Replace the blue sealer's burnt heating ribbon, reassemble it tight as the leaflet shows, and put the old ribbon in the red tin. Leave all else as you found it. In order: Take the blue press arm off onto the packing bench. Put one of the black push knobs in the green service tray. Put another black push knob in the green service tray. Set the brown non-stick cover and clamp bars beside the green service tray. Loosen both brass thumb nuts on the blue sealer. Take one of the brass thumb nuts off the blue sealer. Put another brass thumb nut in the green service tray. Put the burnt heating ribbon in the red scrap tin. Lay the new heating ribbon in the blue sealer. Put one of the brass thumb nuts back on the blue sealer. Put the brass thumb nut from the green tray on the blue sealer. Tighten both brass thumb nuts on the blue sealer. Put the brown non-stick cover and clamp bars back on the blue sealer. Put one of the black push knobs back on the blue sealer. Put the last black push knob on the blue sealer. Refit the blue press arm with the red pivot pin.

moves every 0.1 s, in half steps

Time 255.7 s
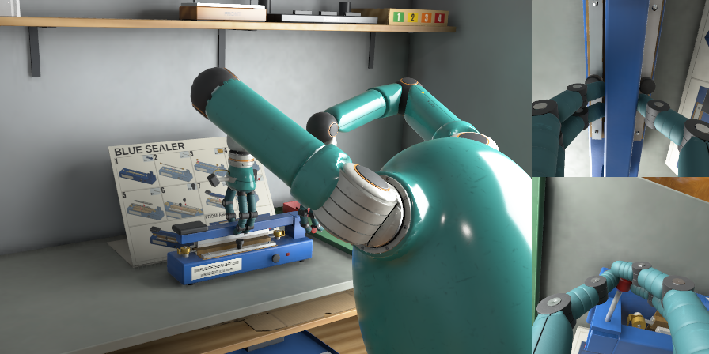C514 R530618602499600499439499421001t500490645i512500643m488517647e587546649 L483619597496600499446499584025t500522645i512480646m488480646e476533528

L499510499
hold
hold
Li500511496m500511497
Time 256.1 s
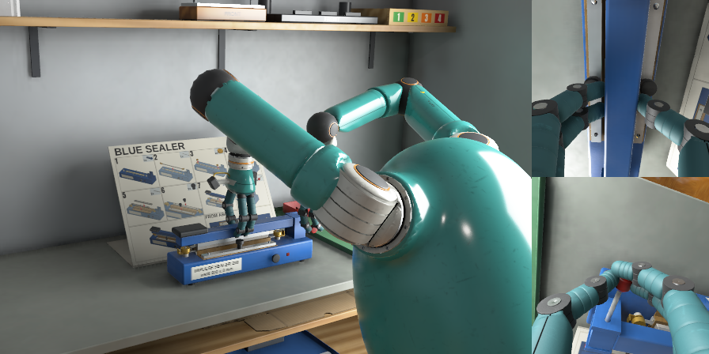C514 R530618602499600499439499421001t500490645i512500643m488517647e587546649 L483620597496600499446498584025t500522645i512480646m488480646e476534528

hold
hold
L500502500
L501502501
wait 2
R503498503499496499500
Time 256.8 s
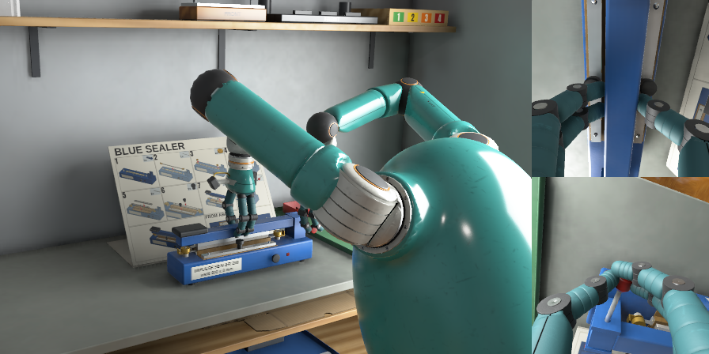C514 R530618602500600499439499421001t500490645i512500643m488517647e587546649 L483620597496600499446498584025t500522645i512480646m488480646e476534528

R502498506496492498500
R499500508i500497499m500482492
R497500508500498500500
R494500511
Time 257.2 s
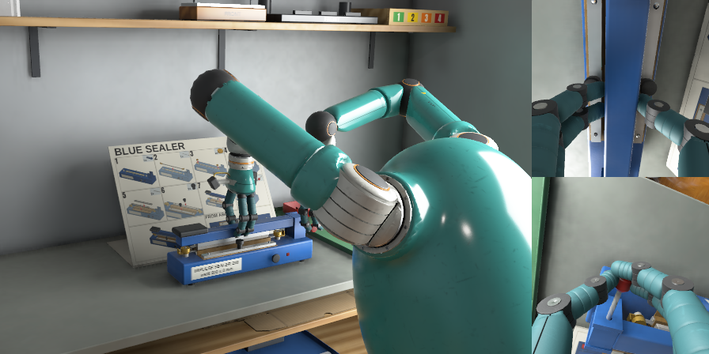C514 R530618603500600497442498419001t500490645i512499643m488516647e588546649 L483620597496600499446498584025t500522645i512480646m488480646e476534528

R492500515
R489500521
R486500523
R487500522
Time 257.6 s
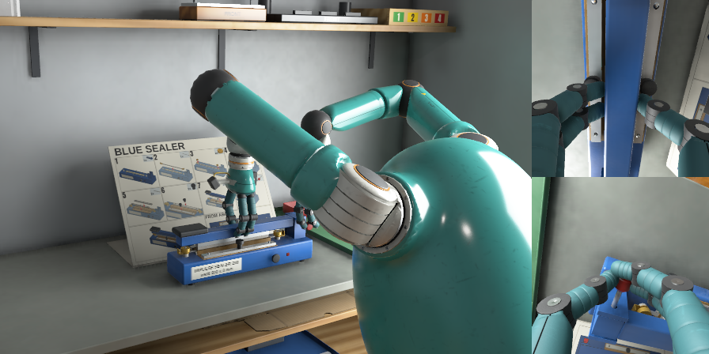C514 R527618608500600497442498419001t500490645i512499643m488516647e588547650 L483620597496600499446498584025t500522645i512480646m488480646e476534528

R491500516
R492500512
R492500512
R494500514
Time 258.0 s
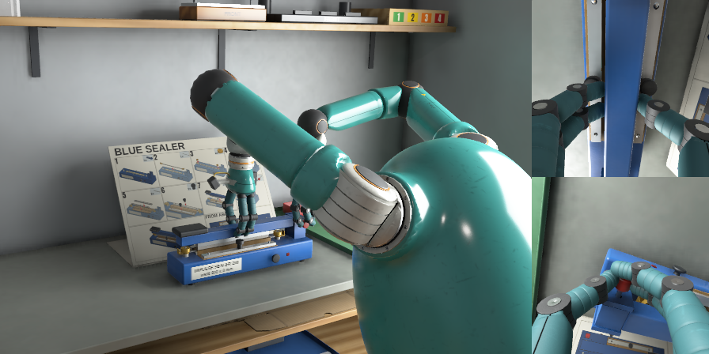C514 R525618610500600497442498419001t500490645i512499643m488516647e588548650 L483620597496600499446498584025t500522645i512480646m488480646e476534528

R492500515
hold
R498502504
hold
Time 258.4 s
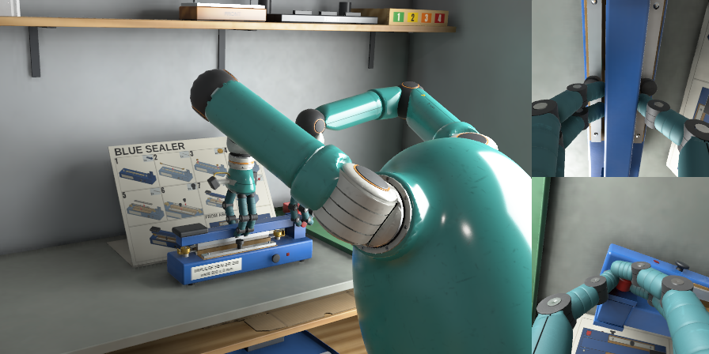C514 R524618612500600497442498419000t500490645i512499643m488516647e588548650 L483620597496600499446498584025t500522645i512480646m488480646e476534528

hold
Rt500508497i500498499m500486495 Lt500489496i500509497m500508498
Rt500503499i500499500m500495499 Lt500496499i500503499m500503499
R500500500t500499500i500501500m500501500 L499500501t500501500i500499500m500499500
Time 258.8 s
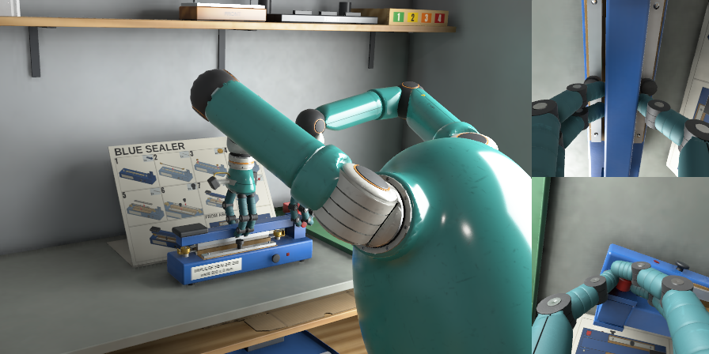C514 R524618612500600497442498419001t500490646i512500644m488517647e588548650 L483620597496600499446498584026t500523645i512480646m488479646e476534528

R500498500t500498500i500502500m500502500 L499498501t500502500i500498500m500498500
R500488500t500497500i500504500m500503500 L500488500t500503500i500497500m500497500
R500476500t500496499i500505500m500504499 L500476500t500504500i500496500m500496500
R500462500t500490500i500516502m500508500 L500462500t500507500i500493500m500493500
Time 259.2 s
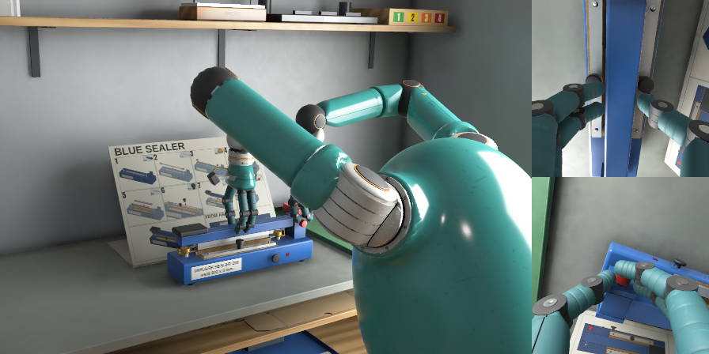C514 R524615612500600497442498419009t500486645i512504643m488521647e589547650 L483616597496600499446498584033t500526645i512476646m488476646e476533527

R502452496i500516503m500504500 L503452497t500505500
R511442482i500514503m500501500 L512442484
R520440469i500508502m500497500 L520440469i500498500m500498500
R522452467e509468489 L522452464t500501500
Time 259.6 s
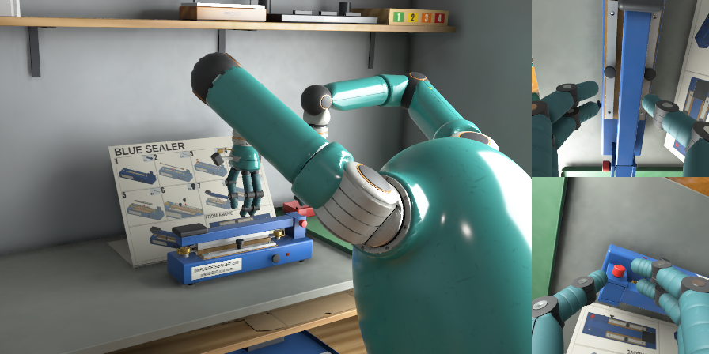C514 R527602608500600498442498419025t500478646i512519647m488523647e590542648 L486604592495600500446498584042t500530645i512471646m488471646e477526522

R519470473 L520470471i500499500
R511486485 L511486485
Ri500501500
L500500500
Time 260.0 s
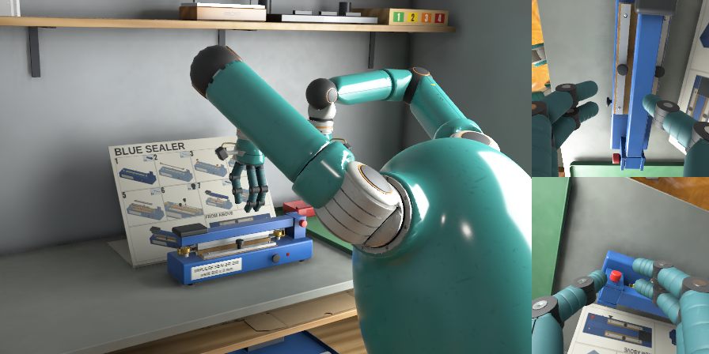C514 R529600605500600497442498419025t500478646i512520647m488521647e591539647 L488601590496600499446498584043t500531645i512470646m488471646e477523518

hold
hold
hold
hold
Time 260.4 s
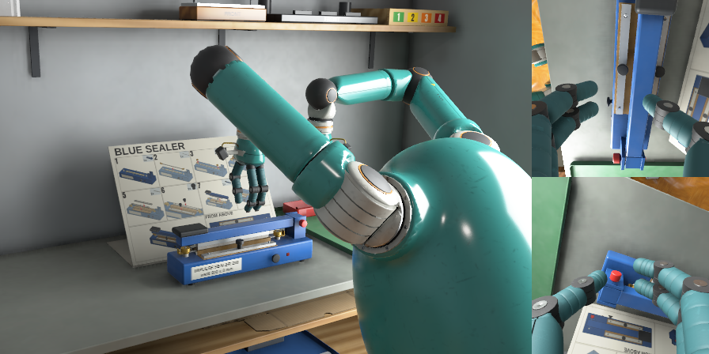C514 R529600605500600497442498419025t500478646i512521647m488521647e591539647 L488601589496600499446498584043t500531645i512470646m488471646e477523518

hold
hold
hold
hold
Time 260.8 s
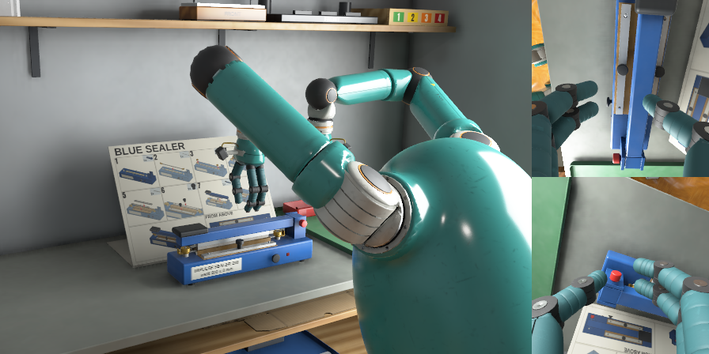C514 R529600605500600497442498419025t500478646i512521647m488521647e591539647 L488601589496600499446498584043t500531645i512470646m488471646e477523518

done
